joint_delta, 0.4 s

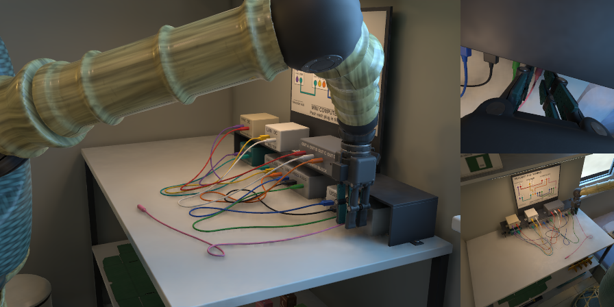R joints 129 59 33 100 -74 -66 49, 718 -488 44, 0 0 -100, -37 -93 0, 21. Torso joints 561. Camera -192 -1020 464, 68 68 -26, 71 -71 -1

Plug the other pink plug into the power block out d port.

R553535505572479457469500
